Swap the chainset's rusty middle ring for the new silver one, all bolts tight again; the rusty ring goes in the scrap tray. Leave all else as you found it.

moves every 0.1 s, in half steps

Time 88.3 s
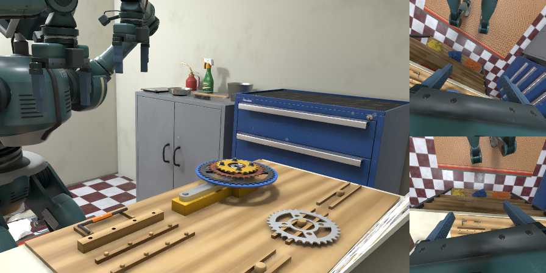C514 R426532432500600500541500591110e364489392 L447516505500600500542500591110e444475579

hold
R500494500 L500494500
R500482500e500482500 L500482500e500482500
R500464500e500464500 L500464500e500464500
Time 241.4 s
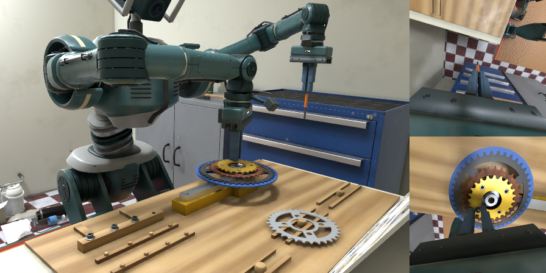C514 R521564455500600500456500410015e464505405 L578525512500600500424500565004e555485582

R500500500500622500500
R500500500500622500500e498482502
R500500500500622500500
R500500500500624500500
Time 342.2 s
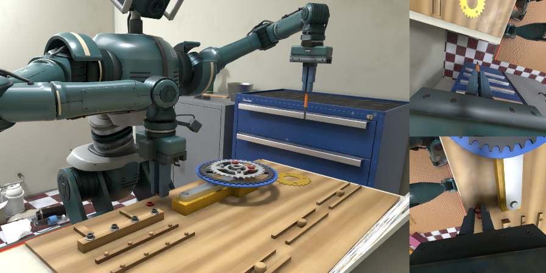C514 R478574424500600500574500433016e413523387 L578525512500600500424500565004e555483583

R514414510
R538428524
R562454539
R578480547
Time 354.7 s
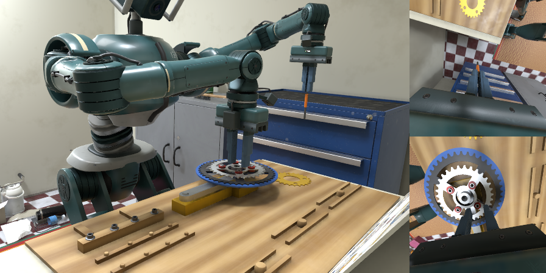C514 R521561436500600500574500433027e457516398 L578525512500600500424500565004e555484583

hold
hold
R532500522500500500540
R564500547500500500540
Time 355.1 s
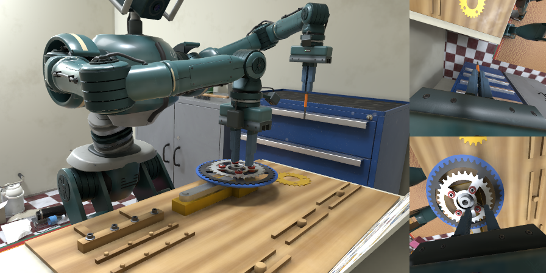C514 R525561439500600500574500433033e459516400 L578525512500600500424500565004e555484582

R579500561500500500540
R577500561500500500540
R577498559500500498540
R579498561500500498540
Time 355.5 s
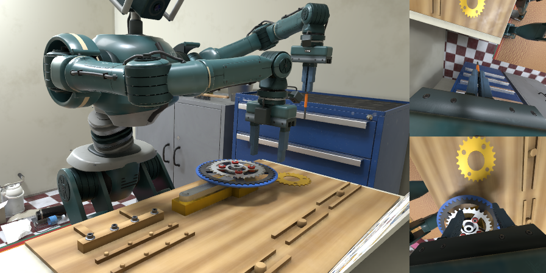C514 R541561452500600500574501433069e475515414 L578525512500600500424500565004e555484582

R579498561500500498540
R575502559500500498536
R570518553
R560540545
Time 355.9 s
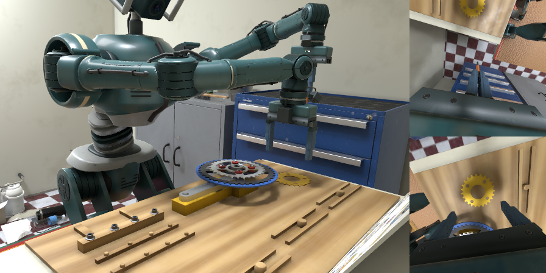C514 R556563464500600500574501433105e486513433 L578525512500600500424500565004e555484582

R538566526
R516580508
R502562498
R500532498
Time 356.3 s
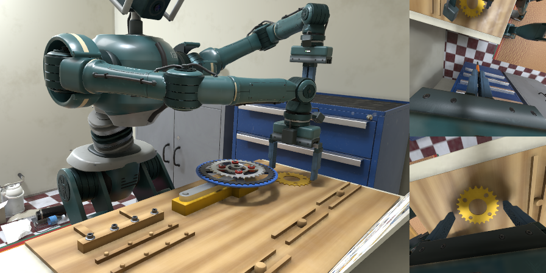C514 R559577466500600500574500433109e489520440 L578525512500600500424500565004e555484583

hold
hold
R500500500
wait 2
R500506500
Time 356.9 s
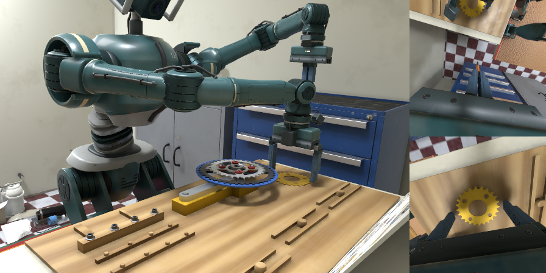C514 R560577466500600500574500433109e489520440 L578525512500600500424500565004e555484583

R500510500500500502500
R500512500
R500510500
R500510500
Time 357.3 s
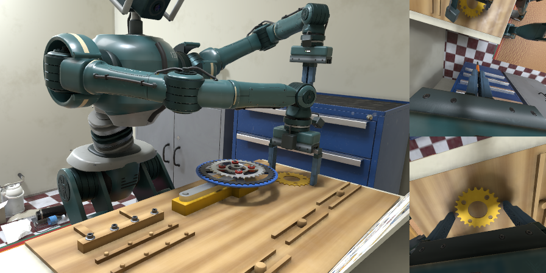C514 R560580466499600500574501433109e489522441 L578525512500600500424500565004e555484583

R500508500
R500506500
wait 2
R500506500500500500484
hold
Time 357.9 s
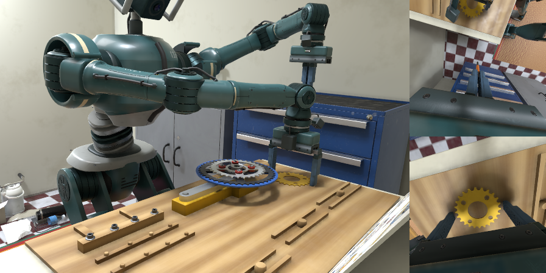C514 R560580466500600500574501433105e489522441 L578525512500600500424500565004e555484583

hold
hold
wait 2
R500498500500500500495
R500484500
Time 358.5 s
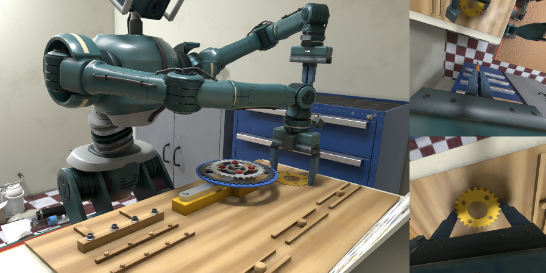C514 R560580466499600500574501433098e489522441 L578525512500600500424500565004e555484583

R500454500
R498416500
R480408492
R452426476
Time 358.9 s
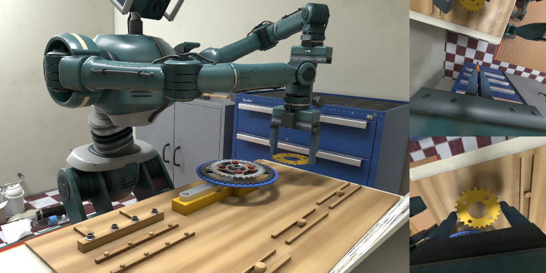C514 R557564465500600500574500433098e489514438 L578525512500600500424500565004e555484583

R424458459
R408482451
R400496447
R398502447
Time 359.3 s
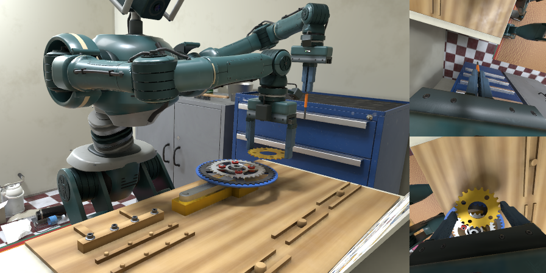C514 R538560455501600500574499433098e477513417 L578525512500600500424500565004e555484583

R398506447
R402512449
R426516461
R464516482
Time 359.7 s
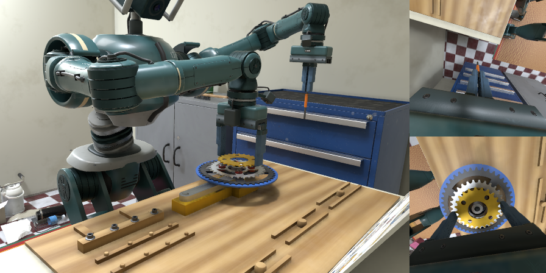C514 R521562445500600500574500433098e462515402 L578525512500600500424500565004e555484583

R492512496
hold
R500502500
hold
hold
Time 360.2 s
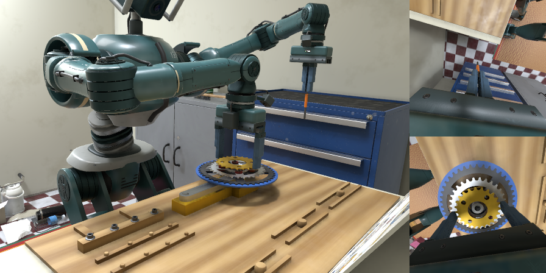C514 R521563445500600500574500433098e461516401 L578525512500600500424500565004e555484583

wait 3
R502502502
R504506504
R502508504
R498508500
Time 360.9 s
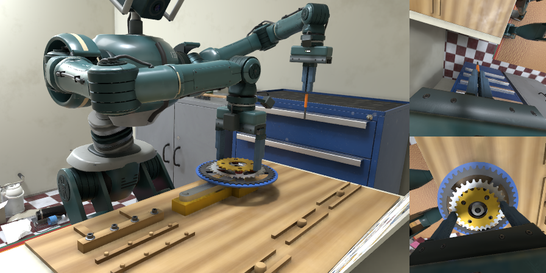C514 R521565446500600500574500433098e461517402 L578525512500600500424500565004e555484583

hold
R498502496
R498502496
hold
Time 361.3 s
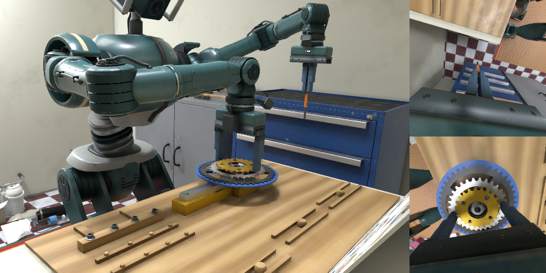C514 R521565445500600500574500433098e461517401 L578525512500600500424500565004e555484583

hold
R500498502
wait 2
R502500500
hold
R500500500500500500512
hold
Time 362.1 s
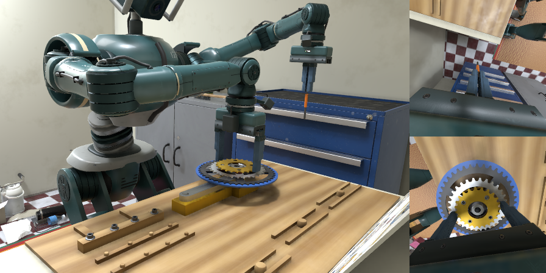C514 R521565445500600500574500433098e461517401 L578525512500600500424500565004e555484583

hold
hold
R500498500
R500480500
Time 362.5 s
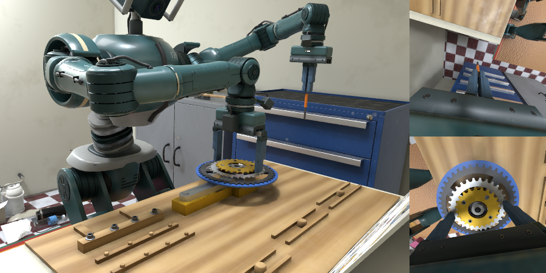C514 R521565445500600500574500433110e461517401 L578525512500600500424500565004e555484583

R500466500
R500472500
hold
hold
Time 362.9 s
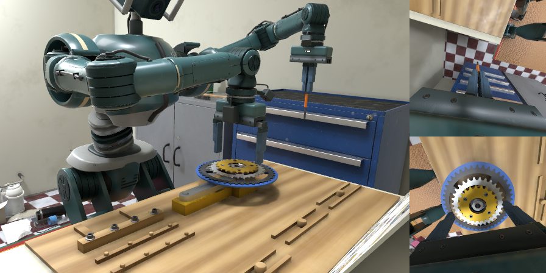C514 R521560445500600500574500433110e461515401 L578525512500600500424500565004e555484583

hold
R470494470500512500460
R441488439500522500460
R421490417500526500460
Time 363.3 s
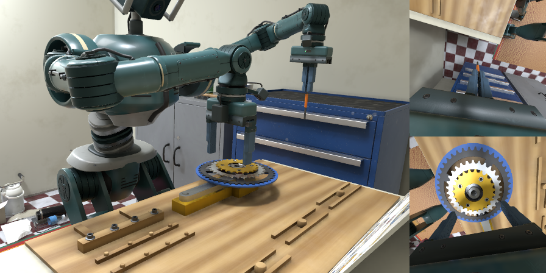C514 R513558437500600500567500426096e454514397 L578525512500600500424500565004e555484583

R419496417500526500460
R419500419500526500460
R419500417500526500460
R419500417500526502460
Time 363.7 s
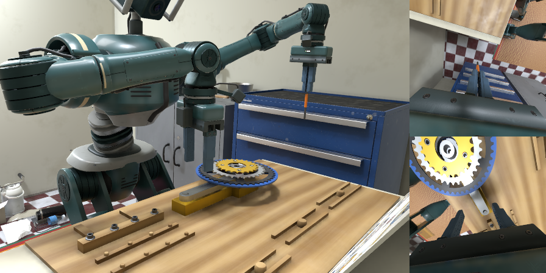C514 R496558420501600500552500414060e432515388 L578525512500600500424500565004e555484583

R419502417500526502460
R421504417500526502464
R425516421500528500500
R447552445500528500500
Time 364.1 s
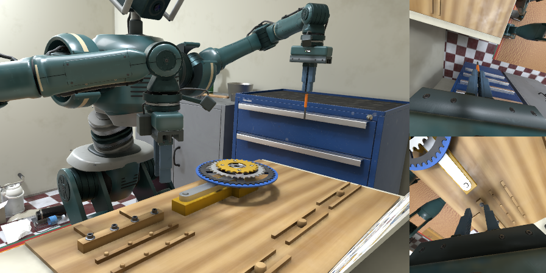C514 R480561403501600500534500406024e410516387 L578525512500600500424500565004e555484583

R472584474500526500500
R492568492500518502500
R498530498
R500506498
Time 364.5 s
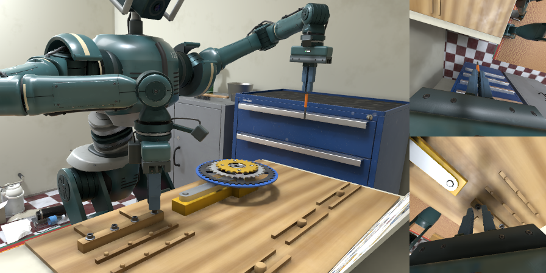C514 R478572401500600500524500403019e404521387 L578525512500600500424500565004e555484583

R500502500
hold
hold
hold
R502508500
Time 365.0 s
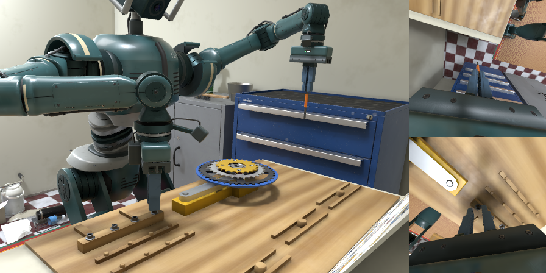C514 R478572401500600500524500403019e404521387 L578525512500600500424500565004e555484583

R504514498
R502512498
hold
hold
hold
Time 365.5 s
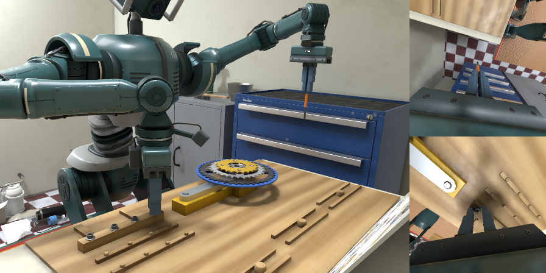C514 R478574401500600500524500403019e405522388 L578525512500600500424500565004e555484583

R500500500500500500481
hold
hold
hold
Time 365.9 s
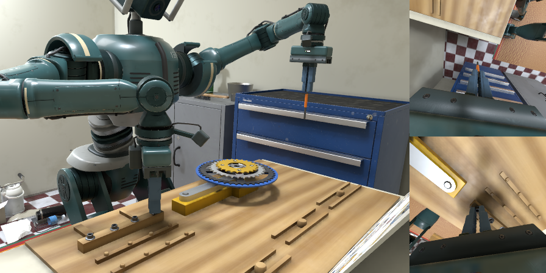C514 R478574401500600500524500403008e405522388 L578525512500600500424500565004e555484583

hold
hold
R502492500
R500474500
R502450500500474498500
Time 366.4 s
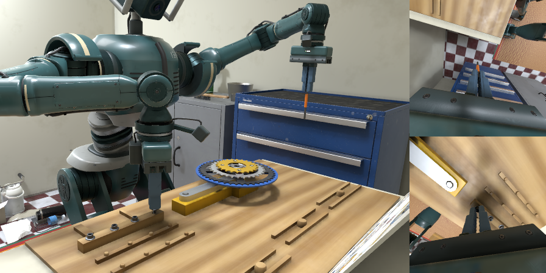C514 R478571401500600500525500403007e405521387 L578525512500600500424500565004e555484583

R502426502500428498500
R510426514498396500500
R526446534498384502500e542476494
R542472552500382502500
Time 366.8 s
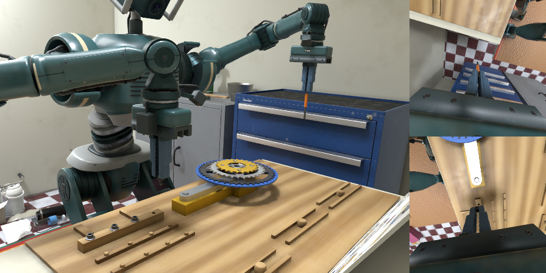C514 R482558406500600500584500446007e409516387 L578525512500600500424500565004e555484583

R553490564500380502500
R559500573500380500500
R559502577500382500500
R559502577502382500500
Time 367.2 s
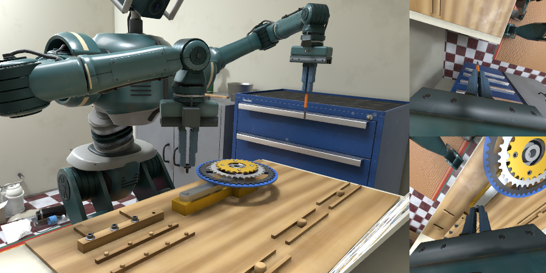C514 R494557421499600500596501529007e427516387 L578525512500600500424500565004e555483583

R559502575502382500500e584496517
R561502575500382498500
R561500575500382498500
R559500575500382500500
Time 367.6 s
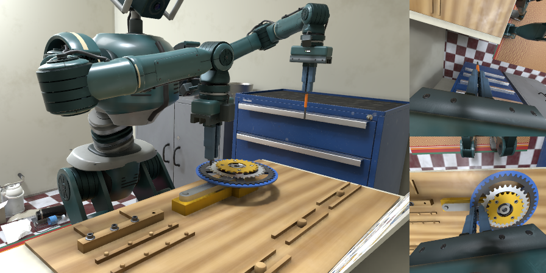C514 R507558437500600500541500591007e445516392 L578525512500600500424500565004e555483583

R559502575500382500500
R559502575500382498500
R559502575500382498500
R547504558500406498500
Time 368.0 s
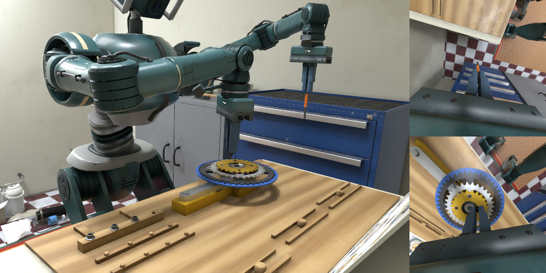C514 R519558452500600500459500591007e462516402 L578525512500600500424500565004e555483583

R524508530500452500500
R504508506
hold
hold
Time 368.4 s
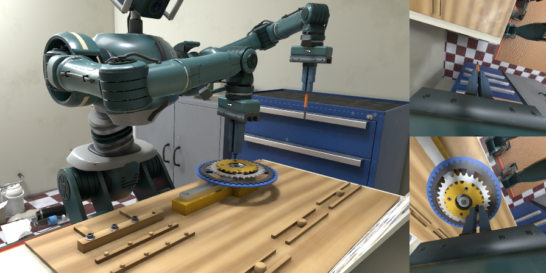C514 R521559454500600500449500586007e466516405 L578525512500600500424500565004e555483583

hold
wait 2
R500504498
R498510498
R500510498
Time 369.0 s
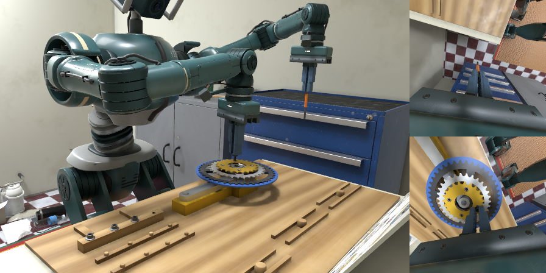C514 R520560454500600500449500586007e465516405 L578525512500600500424500565004e555483583

R502508500
hold
R502502502
R502500502
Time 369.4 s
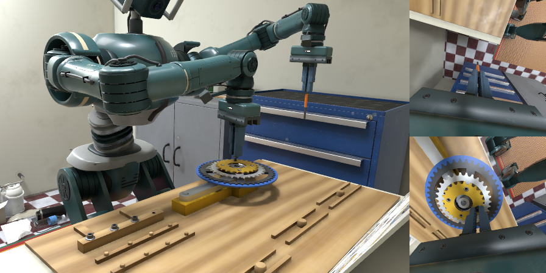C514 R521561454500600500449500586007e466517405 L578525512500600500424500565004e555483583

hold
hold
R500500500
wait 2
R500502500
R500506500
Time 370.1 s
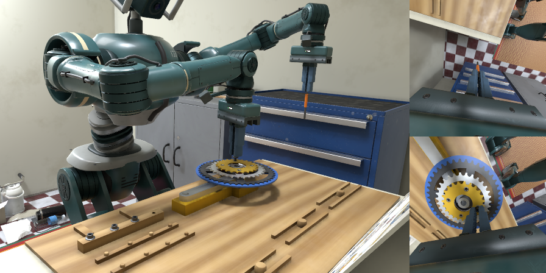C514 R521561454500600500449500586007e466517405 L578525512500600500424500565004e555483583

R500510500
R500510500
R502506500
R500500500
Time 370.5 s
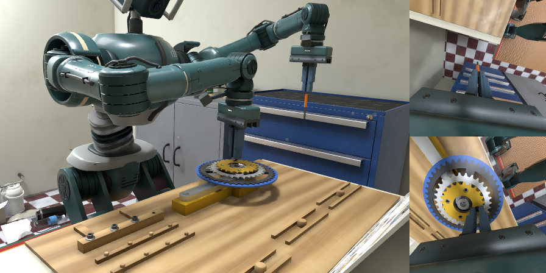C514 R521563454499600500449500586007e465518405 L578525512500600500424500565004e555483583

hold
hold
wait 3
R502500500500550498507
R502502500500600498500
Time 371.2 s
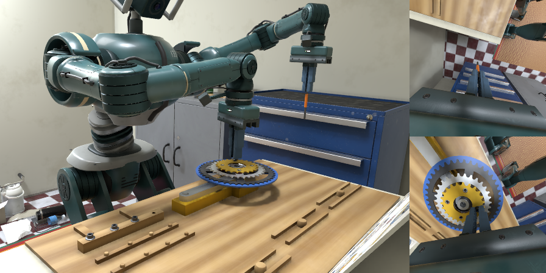C514 R521563454500600500460500592008e465518405 L578525512500600500424500565004e555483583

R502502498500622500500
R502502498500622500500
R502502498500622500500
R500502498500624498500
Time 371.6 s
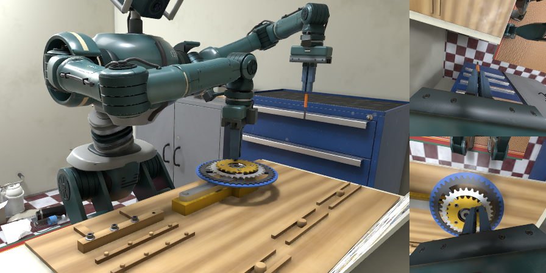C514 R521563454500600500545500589008e465518405 L578525512500600500424500565004e555483583

R500502498500624498500
R500502498500624500500
R500502498500624500500
R500502498500624500500
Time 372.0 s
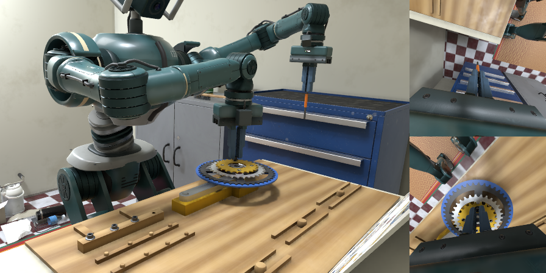C514 R520563454500600500598500521008e465519405 L578525512500600500424500565004e555483583

R498502498500624500500
R498502498500624500500e496488496
R498502500500624500500
R498502500500624500500
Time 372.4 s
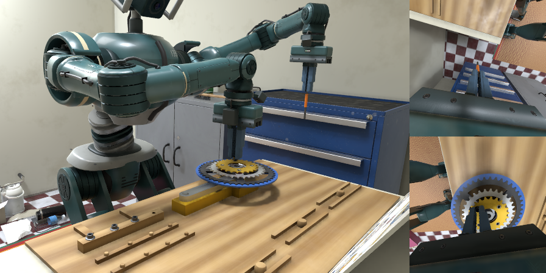C514 R520563454500600500577500436008e465518404 L578525512500600500424500565004e555483583

R498502500500624500500
R498502500500624500500
R498502500500624500500
R498502502500622502500
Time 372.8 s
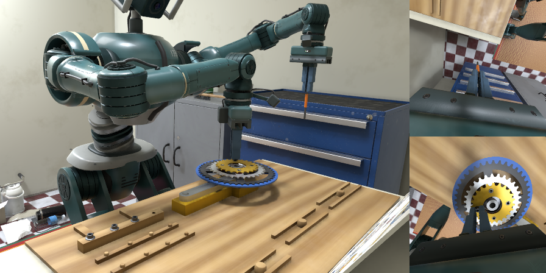C514 R520563454501600500498500400008e465518404 L578525512500600500424500565004e555483583

R498502502500622502500
R500502502500624500500
R500502502500624500500
R500502502502624500500
